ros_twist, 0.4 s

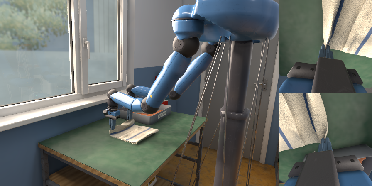R 607 -105 65, 5 0 -100, 100 0 5, 3. L 592 113 57, 5 0 -100, -100 0 -5, 4. Base. Camera -235 1066 546, 53 -82 -20, -84 -55 2

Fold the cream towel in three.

right_twist: {linear: {x: -0.080, y: -0.002, z: 0.074}, angular: {x: 0.00, y: -0.22, z: 0.00}}
right_gripper: {position: 0.000}
left_twist: {linear: {x: -0.067, y: -0.001, z: 0.060}, angular: {x: 0.00, y: -0.21, z: 0.00}}
left_gripper: {position: 0.000}
cmd_vel: {linear: {x: 0.000, y: 0.000}, angular: {z: 0.000}}
